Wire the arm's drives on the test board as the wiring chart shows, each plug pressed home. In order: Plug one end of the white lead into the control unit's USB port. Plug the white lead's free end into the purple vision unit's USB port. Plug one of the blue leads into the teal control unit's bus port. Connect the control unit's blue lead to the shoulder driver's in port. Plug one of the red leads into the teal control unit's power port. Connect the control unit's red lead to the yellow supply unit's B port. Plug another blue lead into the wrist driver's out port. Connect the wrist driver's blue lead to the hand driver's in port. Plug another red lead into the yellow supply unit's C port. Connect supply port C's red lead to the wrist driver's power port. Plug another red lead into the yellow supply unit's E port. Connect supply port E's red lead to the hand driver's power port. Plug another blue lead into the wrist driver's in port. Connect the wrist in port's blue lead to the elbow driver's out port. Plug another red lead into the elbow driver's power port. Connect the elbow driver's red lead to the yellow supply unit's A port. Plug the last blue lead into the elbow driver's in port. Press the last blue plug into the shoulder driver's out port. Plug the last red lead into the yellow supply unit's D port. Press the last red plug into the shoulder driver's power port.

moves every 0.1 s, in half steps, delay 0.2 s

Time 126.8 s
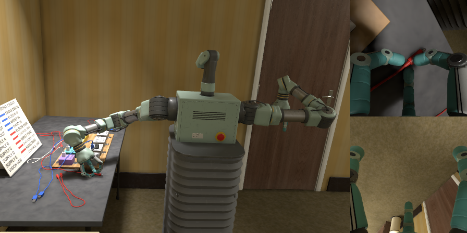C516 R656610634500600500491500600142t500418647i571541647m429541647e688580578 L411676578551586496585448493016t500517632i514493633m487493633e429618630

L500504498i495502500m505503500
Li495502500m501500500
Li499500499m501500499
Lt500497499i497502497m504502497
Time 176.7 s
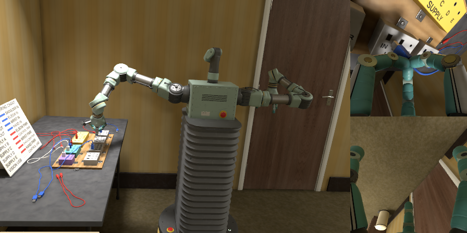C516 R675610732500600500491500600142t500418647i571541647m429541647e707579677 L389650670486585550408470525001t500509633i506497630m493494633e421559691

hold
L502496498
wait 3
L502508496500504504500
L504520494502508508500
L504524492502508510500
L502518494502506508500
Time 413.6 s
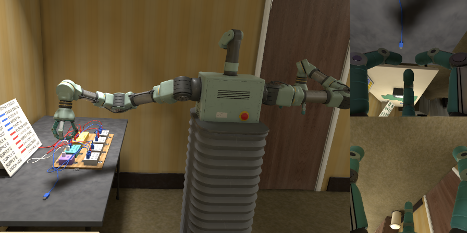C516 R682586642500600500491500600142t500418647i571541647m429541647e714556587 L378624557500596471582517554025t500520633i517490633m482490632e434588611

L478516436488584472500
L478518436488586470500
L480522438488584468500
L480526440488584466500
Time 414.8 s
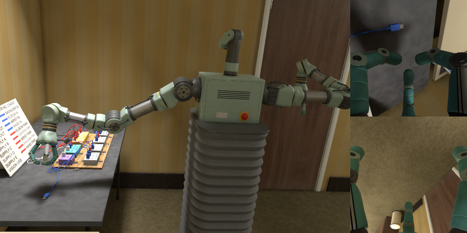C516 R681586642500600500491500600142t500418647i571541647m429541647e714556587 L367645529498587451542456421025t500520633i517490633m482490632e435603575

L500568498492550470500
L502562498
L502540498
hold
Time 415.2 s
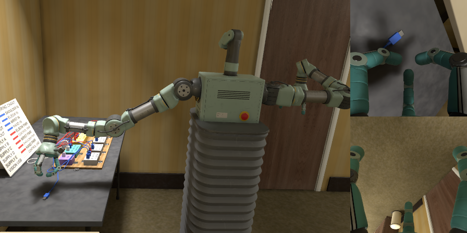C516 R681586643500600500491500600142t500418647i571541647m429541647e714556588 L366657528498584445498445416025t500520633i517490633m482490632e437606569

hold
hold
L514518494
L526538490500498500500
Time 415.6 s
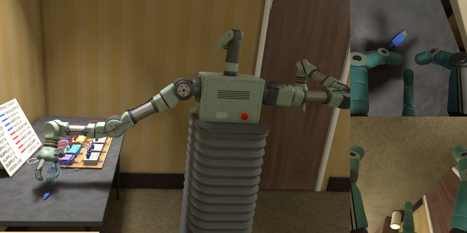C516 R681586643500600500491500600142t500418647i571541647m429541647e714556588 L367661528498584445497445416025t500520633i517490633m482490632e437606568

L532550488500496500500
L524546490
L516538492502496502500
L510532494
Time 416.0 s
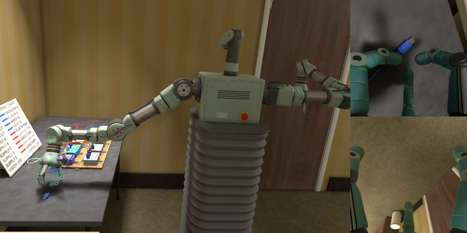C516 R681586643500600500491500600142t500418647i571541647m429541647e714556588 L371668526499584445498445416025t500520633i517490633m482490632e440610567

L506526496
L504522498
L502518498
L502514498
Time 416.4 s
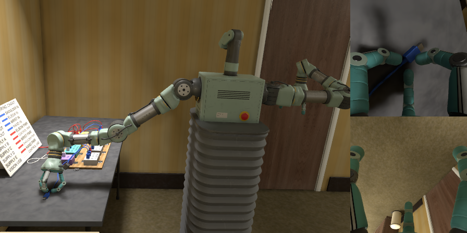C516 R682586642500600500491500600142t500418647i571541647m429541647e714556587 L372674525499584446500446416025t500520633i517490633m482490632e441611566

hold
hold
L500504498m501500501
Lt500496500i497501501m504501501
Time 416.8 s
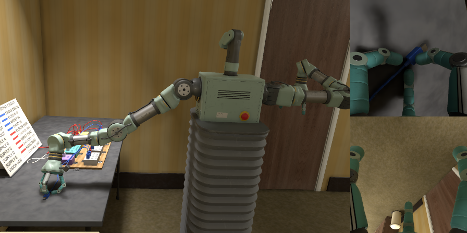C516 R682586643500600500491500600142t500418647i571541647m429541647e714556587 L372676526499584446500446416024t500520633i517491632m482490632e441610566

Lt500495500i496501501m504502501
Lt500495500i495501500m504502500
Lt500496500i495501500m505502500
Lt500501500i495502500m505502500
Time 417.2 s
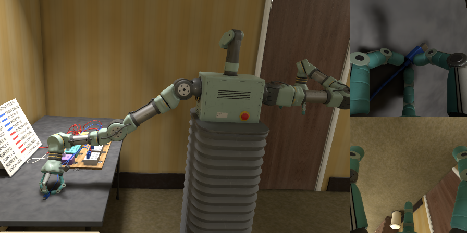C516 R682586643500600500491500600142t500418647i571541647m429541647e714556587 L372676526499584446499446416017t500516633i515493633m485492633e440610566

Li496502500m505502500
Li496503500m505503500
Li495502500m505503500
Li499500499m501501499
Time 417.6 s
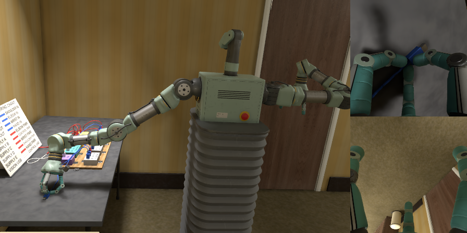C516 R682586643500600500491500600142t500418647i571541647m429541647e714556587 L372676525498584446500446416010t500516632i510495633m491494633e440610566

Lt500497499i496501497m504502497
Lt500495498i494502496m506503495
L502500498
L502498498
L502492498
L502484498
L500472498
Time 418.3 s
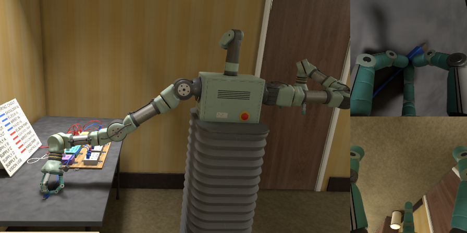C516 R682586643500600500491500600142t500418647i571541647m429541647e714556587 L372676526499584446500446416006t500515631i509496633m492496633e441610566

L502460498
L502446500
L502440500t500499500
L500454498i496501497m505501497
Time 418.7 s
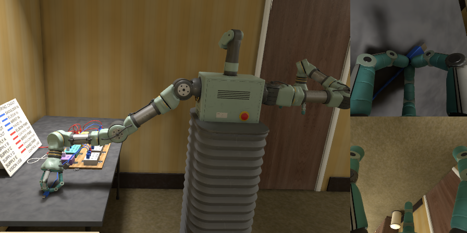C516 R681586642500600500491500600142t500418647i571541647m429541647e714556588 L372672525498584446500446416005t500513631i509496633m492497633e442612566

hold
hold
hold
L500460498i494502496m506502496
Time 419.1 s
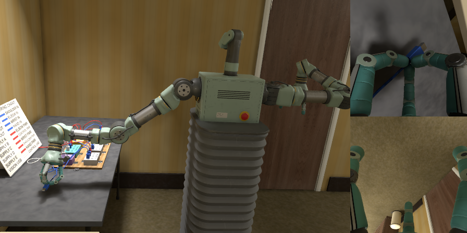C516 R682586643500600500491500600142t500418647i571541647m429541647e714556588 L372664525499584446500446416005t500513631i509496633m492496633e442613567

L500424500500498500500t500498499i493503495m508503495
L500400500500486510500i492503495
L502404500500470518500t500497499m509504494
L504410504500458526500
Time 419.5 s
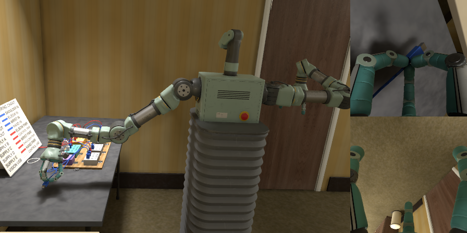C516 R681586642500600500491500600142t500418647i571541647m429541647e714556588 L372659526499584446500446416005t500513631i509496633m492497633e442613569

L504416510500454528500i491503494
L506422524500452530500i492503495
L508430540500452530500
L510446556502452530500
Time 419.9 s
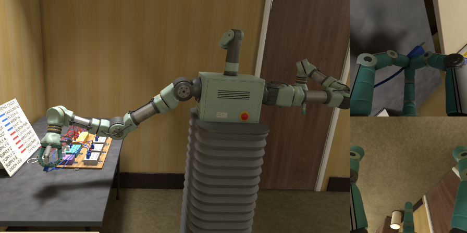C516 R682586643500600500491500600142t500418647i571541647m429541647e714556587 L372642527498584446526448418003t500510630i509497633m492498633e439610575

L512460568502452530500t500499500i491502494
L514476576502452530500i491502495
L514488578500452530500
L514496580502452530500m509503494
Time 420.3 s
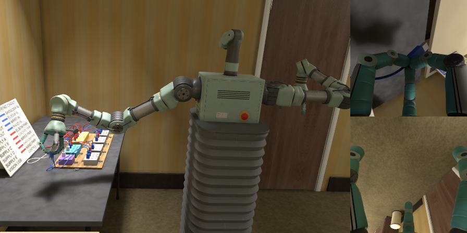C516 R681586643500600500491500600142t500418647i571541647m429541647e714556588 L374631536498584446559458431002t500510629i509498633m492498633e437607587

L514498580502452532500t500499500
L514498580502452532500
L516498580502452530500
L514496580502452530500
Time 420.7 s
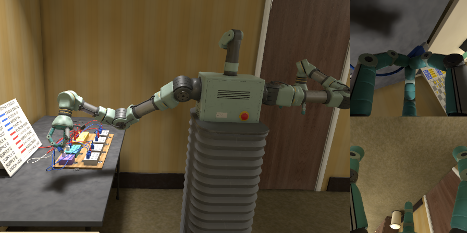C516 R681586643500600500491500600142t500418647i571541647m429541647e714556587 L377630551498585447584473453002t500510630i509498633m492498633e440606601

L514498580502452530500
L514498580502452530500
L514498580502450530500e524486560
L514498582502450530500
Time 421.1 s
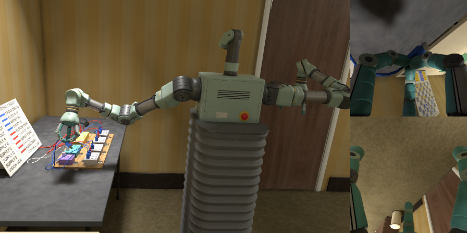C516 R682586643500600500491500600142t500418647i571541647m429541647e714556587 L379630566498585447598491481002t500510630i508498633m492498633e444604615

L514498580502452530500t500498500i490503494m510503494
L514498580502452530500t500499500i491502494
L516498580502452530500t500498499i490503493
L514498580502452530500t500498500i490503494
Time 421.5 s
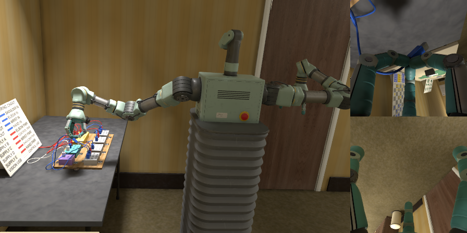C516 R682586643500600500491500600142t500418647i571541647m429541647e714556587 L382630582498585447599510513002t500510630i508498633m492498633e448601626

L514498580502452532500t500498499i490503493m511503493
L514498580502452532500i490503494
L514498582502452530500t500498499
L514498580502452530500i489503493
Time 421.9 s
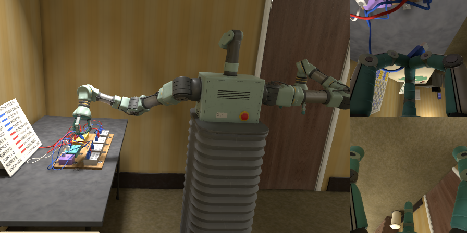C516 R682586643500600500491500600142t500418647i571541647m429541647e714556587 L385630597497585448586528542002t500509630i508498634m492498634e454596636

L514498580504452530500t500497499i488504492m512504492
L514498580504450530500t500496498i488504491m513504491
L514498580502450530500
L514504580502450530500i487504491
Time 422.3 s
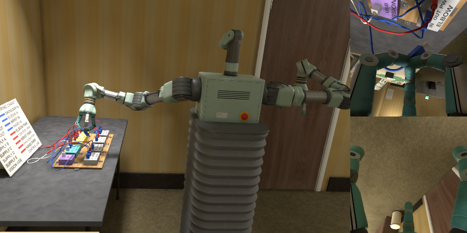C516 R682586643500600500491500600142t500418647i571541647m429541647e714556587 L387630612497585448563542565001t500509630i508498634m492498634e458590644

L514514578502452530500m513505491
L514528572504452532500
L512542562504452532500
L510558546504452530500
